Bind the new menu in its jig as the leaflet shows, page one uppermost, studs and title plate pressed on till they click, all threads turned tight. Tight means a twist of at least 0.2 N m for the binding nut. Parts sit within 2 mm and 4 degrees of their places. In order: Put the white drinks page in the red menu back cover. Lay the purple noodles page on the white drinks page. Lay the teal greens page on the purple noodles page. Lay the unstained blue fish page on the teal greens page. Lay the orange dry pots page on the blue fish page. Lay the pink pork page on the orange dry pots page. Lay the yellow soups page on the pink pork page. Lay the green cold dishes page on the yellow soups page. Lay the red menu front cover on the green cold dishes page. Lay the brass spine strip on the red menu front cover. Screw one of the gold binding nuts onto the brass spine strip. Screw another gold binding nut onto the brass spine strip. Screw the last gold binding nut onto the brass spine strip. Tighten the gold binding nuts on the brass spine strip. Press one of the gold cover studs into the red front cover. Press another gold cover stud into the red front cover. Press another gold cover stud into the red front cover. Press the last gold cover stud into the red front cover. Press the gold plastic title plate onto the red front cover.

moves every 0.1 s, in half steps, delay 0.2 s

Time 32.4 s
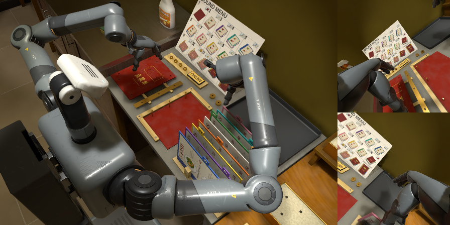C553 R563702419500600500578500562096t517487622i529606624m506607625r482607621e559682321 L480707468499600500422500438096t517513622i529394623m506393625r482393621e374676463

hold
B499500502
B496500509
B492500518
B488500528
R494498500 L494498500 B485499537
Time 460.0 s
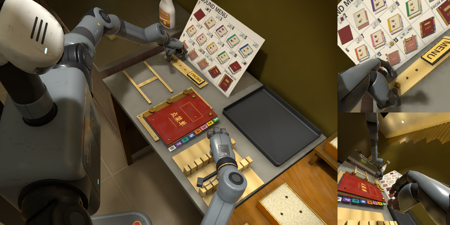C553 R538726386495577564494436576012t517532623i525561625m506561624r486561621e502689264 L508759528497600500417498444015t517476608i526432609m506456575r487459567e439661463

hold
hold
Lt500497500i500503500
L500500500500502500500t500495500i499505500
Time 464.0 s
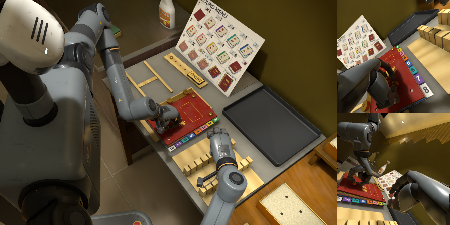C553 R538726386496577564494436576012t517532623i525561625m506561624r486561621e503689264 L501752417499600501423500436005t517470608i525442610m506455563r486458557e439658464

hold
hold
L500500500
hold
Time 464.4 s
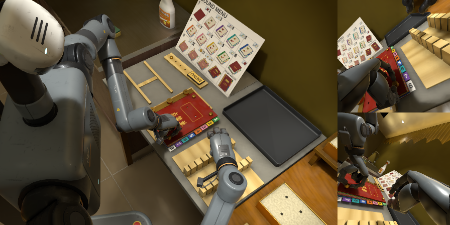C553 R538726386496577564494436576012t517532623i525561625m506561624r486561621e503689264 L500753409499600501424500436005t517470608i525442610m506455563r486458557e441665462

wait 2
L499504501501500501500
L499506501
L500506500
L500506500
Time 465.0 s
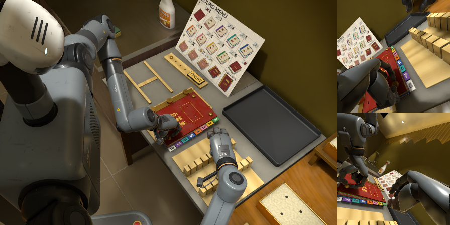C553 R538726386496577564494436576012t517532623i525561625m506561624r486561621e503689264 L500753409498600501423499436005t517470608i525442610m506455563r486458557e441665462

L500506500
L499504501
L500504500
L500504500
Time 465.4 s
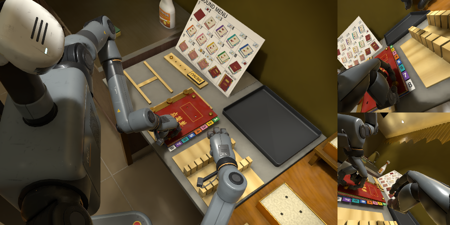C553 R538726386496577564494436576012t517532623i525561625m506561624r486561621e503689264 L500754409498600501423500436005t517470608i525442610m506455563r486458557e441666462

L500504500
hold
hold
hold
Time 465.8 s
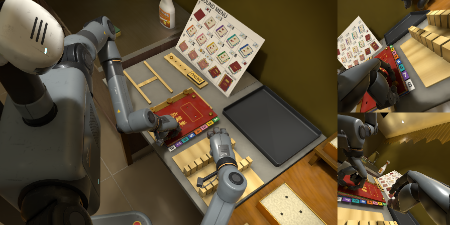C553 R538726386496576564494436576012t517532623i525561625m506561624r486561621e503689264 L500755409498600501423500436005t517470607i525442610m506455563r486458557e441666462

hold
L500506500t503487494i499513491m500500501r500500501
L501512499t505479490i499520486m500500502
L501516499t505477488i498521483m500500501e508506497
L501520501r500500499
L501522501t505477489m500500499
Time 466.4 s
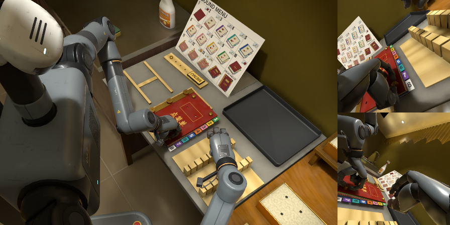C553 R538726386496576564494436576012t517532623i525561625m506561624r486561621e503689264 L500755409499600501423500436005t516470607i525442610m506455564r486457558e441666461

L501526501i498522484
L501528501
hold
R507502501 L503528503
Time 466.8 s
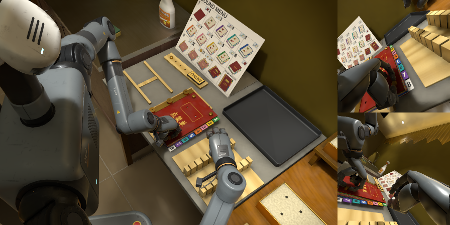C553 R538726386496576564494436576012t517532623i525561625m506561624r486561621e502689264 L500755409500600501423501436005t515470606i525442609m506455564r486458557e442666461

hold
hold
hold
L501518501t505481492i498519487
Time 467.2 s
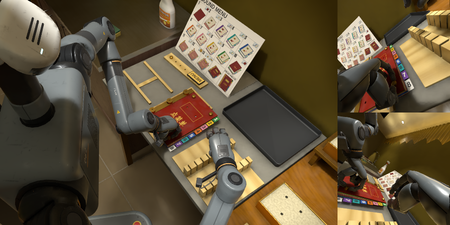C553 R538726386496576564494435576012t517532623i525561625m506561624r486561621e502689264 L500756409500600501423500436005t515470606i525442609m506455564r486458557e442666461

L501508501t505484494i499516490
L501500501t505486495i499515491
R501502501 L500494500t504488495i499513492
R499500501 L500494500t504489496i499512493
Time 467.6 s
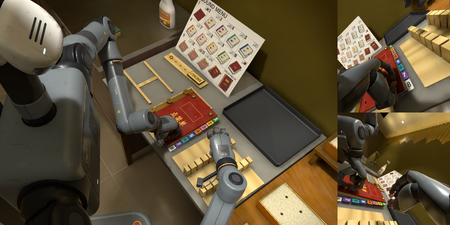C553 R538726386496576564494436576012t517532623i525561625m506561624r486561621e502689264 L500755409498600501423499436004t515470607i525442609m506455564r486458557e442666462

Li499511493
Lt504490496
Li499510493
hold
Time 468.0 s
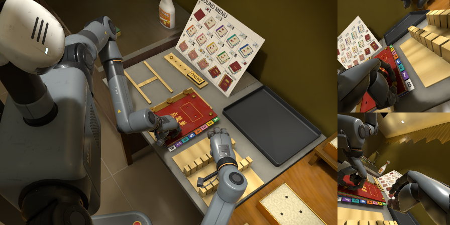C553 R539726386496577564494436576012t517532623i525561625m506561624r486561621e502689264 L501755409498600501423499436004t515470608i525443610m506455564r486458557e442666462

Lt503491496
Li499509494
hold
Lt502493497i499507496
Lt501498499i500502499
Lt500501500i500499500
Lt500502500i500498500
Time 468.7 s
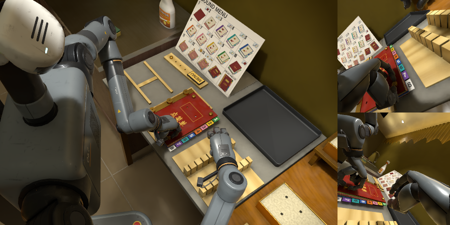C553 R538726386495577564494436576012t517532623i525561625m506561624r486561621e503689264 L500755409498600501423499436004t515470608i525443610m506455564r486458557e442666462

L500496500t500503500i500497500
L500480500t501505500i501492500m500501504r500501503
L500462506t501506500i501491499m500501507r500501505
L500446528t501503500m500501507r500501505
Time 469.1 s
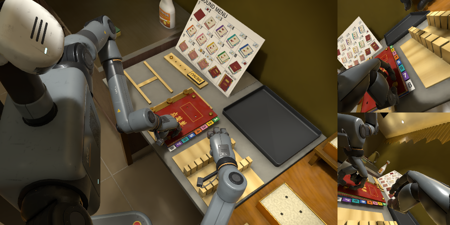C553 R538726386495577564494436576012t517532623i525561625m506561624r486561621e503689264 L501754409498600501423500436007t515472608i525441610m506455564r486458557e442665462

L500442554m500500506r500501506
L501460579500498500500t501499500m500500504r500501505
L499484598m500500503
L500496606500496500500r500500502
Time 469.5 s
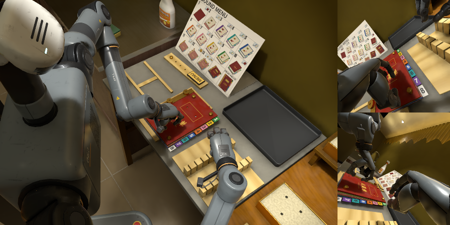C553 R538726386495576564494436576012t517532623i525561625m506561624r486561621e502689264 L501742417498600501424500436015t517476608i526432609m506456572r487459564e439654465

L501498607
L502500606500498500500
L501500607500498500500
L501500607499496499500
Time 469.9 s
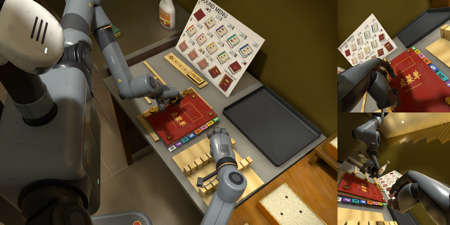C553 R538726387495576564494436576012t517532623i525561625m506561624r486561621e502689264 L501742437498600501425499434015t517476608i526432609m506456574r487460567e432635466

L502498606
L502498606500498500500
L501500607
L502500606501496499500
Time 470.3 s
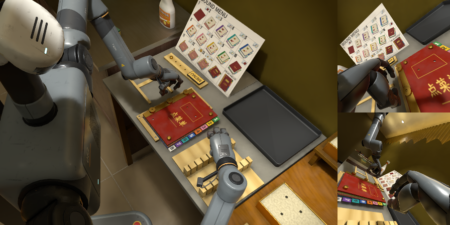C553 R538726386496576564494436576012t517532623i525561625m506561624r486561621e502689264 L501742463498600501426499433015t517476608i526432609m506456574r487460567e430625464

L502500606
L502502606500498500500
L502506606500496500500
L504514605
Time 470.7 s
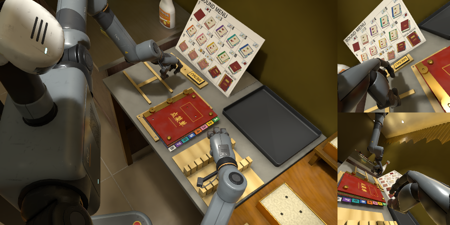C553 R538726386496577564494436576012t517532623i525561625m506561624r486561621e503689264 L502742483498600501427499431015t517476608i526432609m506456574r487460567e429624464

L502522603
L501528602500498500500
L502530600500496500500
L504530599501496499500
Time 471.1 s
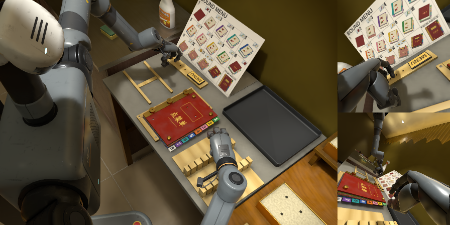C553 R538726386496577564494436576012t517532623i525561625m506561624r486561621e502689264 L502746509498600500429498430015t517476608i526432609m506456574r487460567e431631465

L504528593
L502522575503498500500
L503514551e524548496
L500506525
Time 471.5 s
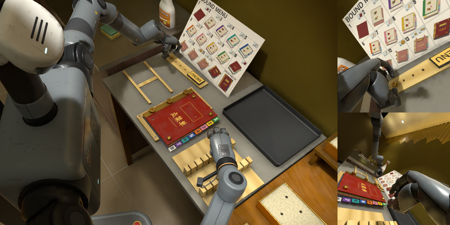C553 R538726387496577564494436576012t517532623i525561625m506561624r486561621e503689264 L502752530498600500430498429015t517476608i526432609m506456574r487460567e436645466

hold
L500498500
hold
hold
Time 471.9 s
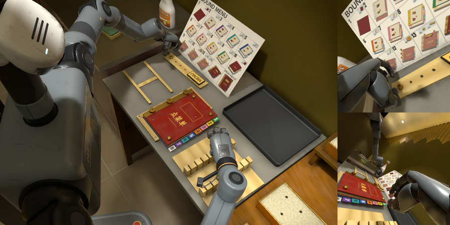C553 R538726386496577564494436576012t517532623i525561625m506561624r486561621e503689264 L502754535497600501430499428015t517476608i526432609m506456574r487460567e440651466

L500516500
L499532499
L497538497
L497532500
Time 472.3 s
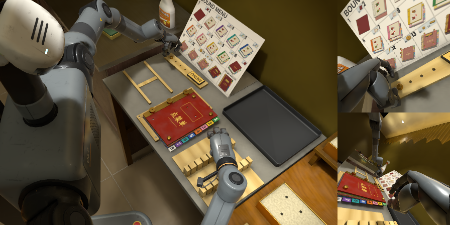C553 R538726386496577564494436576012t517532623i525561625m506561624r486561621e503689264 L502756535498600501430499428015t517476608i526432609m506456574r487460567e440653465

L500518500
hold
hold
hold
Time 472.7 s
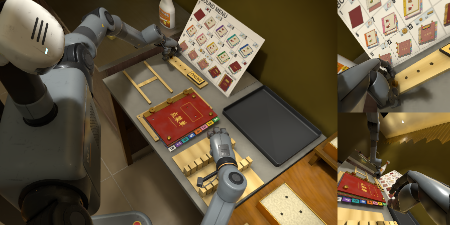C553 R538726387496577564494436576012t517532623i525561625m506561624r486561621e503689264 L502762535498600501430499428015t517476608i526432609m506456574r487460567e441659464

Lt500495500i499505500
hold
Li500505500
Lt500498500i499505500
Li500505500
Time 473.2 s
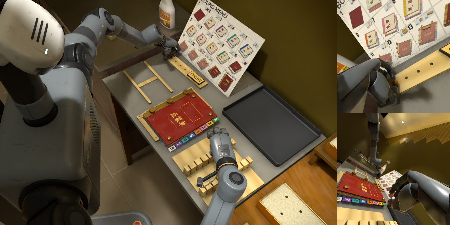C553 R538726386496577564494436576012t517532623i525561625m506561624r486561621e503689264 L502761535498600501430499428009t517472608i525436609m506456574r487460567e441659464

Lt500498500i500505500
Lt500502500i500501500
Lt501498498i500502498m500500499r500500499
Lt501495497i500505496m500500497r500500497
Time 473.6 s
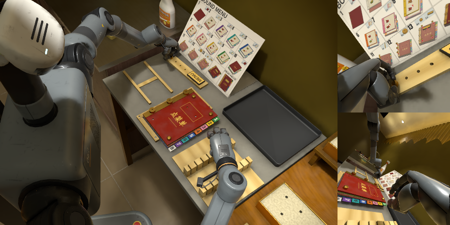C553 R538726386496577564494436576012t517532623i525561625m506561624r486561621e503689264 L502761535498600501430499428005t517470608i525441610m506456574r487460567e441659464

Lt501493497i500506496
Lm500500497r500500497
Lt501493498i500507497m500500497r500500497
L500498500m500500497r500500497
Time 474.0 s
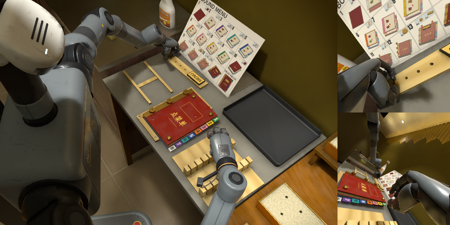C553 R538726386496577564494436576012t517532623i525561625m506561624r486561621e503689264 L502761535498600501430499428004t517470607i525441608m506456572r487460564e441659464

L500484500t501493498m500500497r500500497
L499468496
L493462470t502492498i500508497m500500497r500499497
L487466436
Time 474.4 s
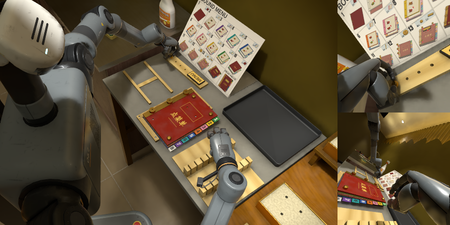C553 R538726387495577564494436576012t517532623i525561625m506561624r486561621e503689264 L502759535498600501430499428004t517470607i525442609m506456568r487459560e441658464

L482472412t502492497m500500497r500499498
L481478400
L482482396
L483484394m500499499r500499499
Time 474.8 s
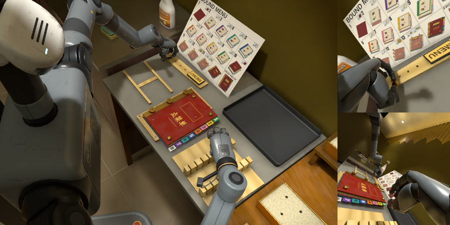C553 R538726386495576564494436576012t517532623i525561625m506561624r486561621e503689264 L499752520498600501431499428004t517470608i525442610m506456565r487458557e432644466

R501500499 L483484394
L482484396
L481484394
L478484394
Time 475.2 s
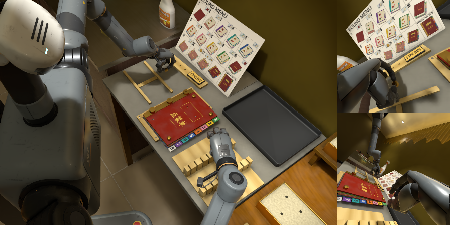C553 R538726386495577564494436576012t517532623i525561625m506561624r486561621e503689264 L496749497498600501430500428004t517470608i525442610m506455563r486457556e427631465

L478484397
L478484397
L479484396
L481486394
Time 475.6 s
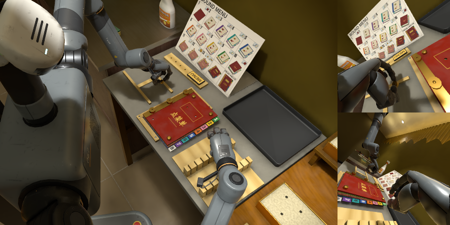C553 R538726386495576564494436576012t517532623i525561625m506561624r486561621e503689264 L491745475499600501430500428004t517470608i525442610m506455563r486457556e428622463

L479496396
L481510397
R499500501 L484530405
L485546415e480602514
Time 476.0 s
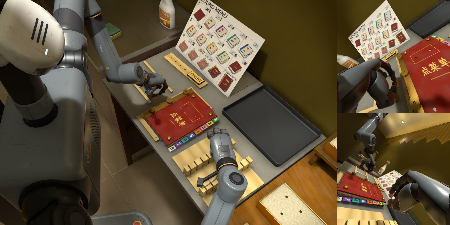C553 R539726386495576564494436576012t517532623i525561625m506561624r486561621e503689264 L487743452499600501430500428004t517470608i525442610m506455563r486457556e428621463

L488546435
L493534456
L494518477
hold
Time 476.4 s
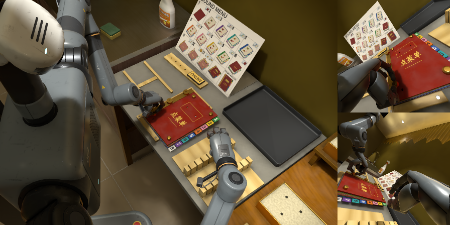C553 R538726387496577564494436576012t517532623i525561625m506561624r486561621e503689264 L484751435499600501430500428004t517470608i525442610m506455563r486457556e424640465

L500500500
hold
hold
hold
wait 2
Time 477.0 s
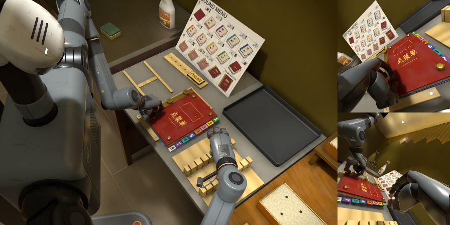C553 R538726386495577564494436576012t517532623i525561625m506561624r486561621e503689264 L484753434499600501430500428004t517470608i525442610m506455563r486457556e423644465

L499500501
hold
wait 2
L500500500501500504500
L499500499501500507500
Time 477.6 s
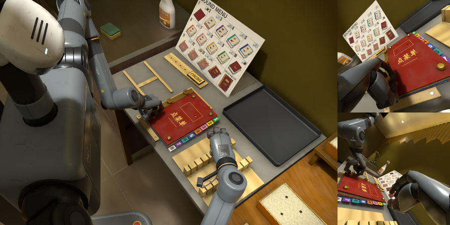C553 R538726386496577564494436576012t517532623i525561625m506561624r486561621e503689264 L484753434499600501430500428004t517470608i525442610m506455563r486457556e423644465

L499502499501500507500
L499506499500500506500
L500506500
L501504499
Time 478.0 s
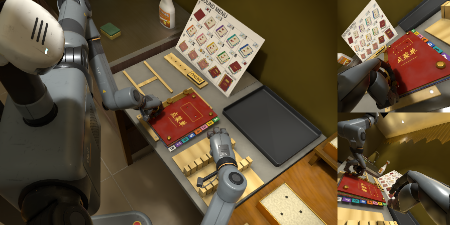C553 R538726386496577564494436576012t517532623i525561625m506561624r486561621e503689264 L483753434494600502430497428004t517470608i525442610m506455563r486457556e424645465

L500504500
L499506501
L500506500
L500506500
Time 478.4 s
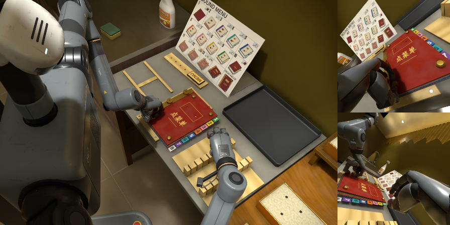C553 R538726386496577564494436576012t517532623i525561625m506561624r486561621e503689264 L483754434494600501431497428004t517470608i525442610m506455563r486457556e424646465

hold
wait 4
L501506501t504486494i499514491m500500501r500500501
L501512501t505478489i499520485
L501516501t505476487i498522483
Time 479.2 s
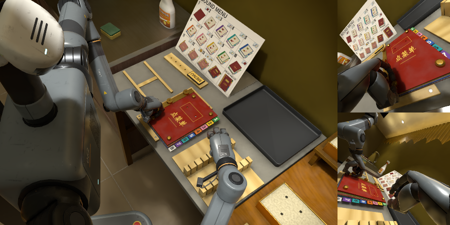C553 R538726386496576564494436576012t517532623i525561625m506561624r486561621e503689264 L483755434494600501431496428004t516470608i525442610m506455563r486457556e424647465

L501520501t506476487
L503522503t505476488i498522484m500500499r500500499
R504502501 L500524503
L500526503
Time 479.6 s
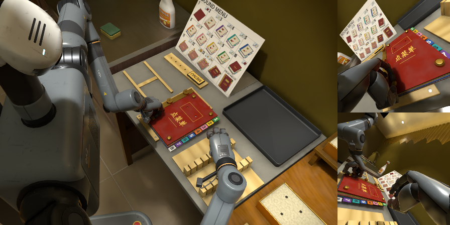C553 R538726386496576564494435576012t517532623i525561625m506561624r486561621e503689264 L483755434494600502431497428005t515470607i525442609m506455564r486457557e424648465

L501528504
hold
hold
hold
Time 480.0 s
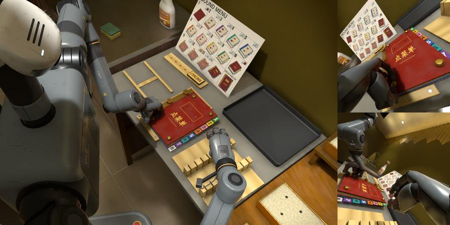C553 R538726386496576564494435576012t517532623i525561625m506561624r486561621e503689264 L483756433495600502430497428005t514470606i525442609m506455563r486457556e424648465

L501516504t506480491i499519488
L499506504t506483493i499516490
L500500503t505485495i499514492
L500494503t505486495i499513493
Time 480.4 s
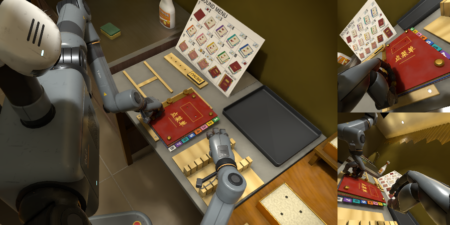C553 R538726386496576564494435576012t517532623i525561625m506561624r486561621e502689264 L483756433494600501430497428004t514470606i525442609m506455563r486457556e424648465

R499500501 L500494503t505487495i499512493
L500494503t504488495i499511493
Li499510493
R500500500 Lt503489495
